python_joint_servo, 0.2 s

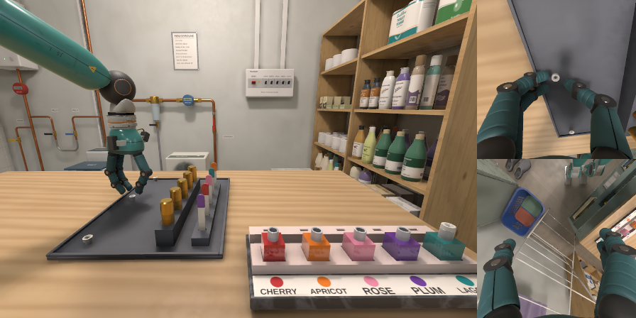R joints 156 -14 116 112 50 98 26, 329 -270 377, 0 0 -100, 0 100 0, 126, tips 0 -75 146, 12 74 147, -12 74 147. L joints 57 109 -78 96 -73 59 -62, 316 591 44, 0 0 -100, 51 -86 0, 23, tips 0 21 146, 12 -19 147, -12 -19 146. Torso joints 481. Base. Head 45 14. Camera 174 66 236, 68 69 -25, 71 -70 0
right.servo_j([2.726, -0.236, 2.019, 1.946, 0.864, 1.719, 0.461])
right.gripper.move(0.126)
right.move_thumb(0.000, -0.075, 0.146)
right.move_index(0.012, 0.074, 0.147)
right.move_middle(-0.012, 0.074, 0.147)
left.servo_j([0.992, 1.908, -1.369, 1.680, -1.265, 1.037, -1.084])
left.gripper.move(0.023)
left.move_thumb(0.000, 0.021, 0.146)
left.move_index(0.012, -0.019, 0.147)
left.move_middle(-0.012, -0.019, 0.146)
torso.move(0.481)
base.move(0.000, 0.000, 0.000)
head.move(0.792, 0.250)

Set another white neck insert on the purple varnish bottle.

left.servo_j([0.984, 1.893, -1.372, 1.677, -1.281, 1.031, -1.071])
left.move_middle(-0.012, -0.019, 0.147)
head.move(0.790, 0.250)
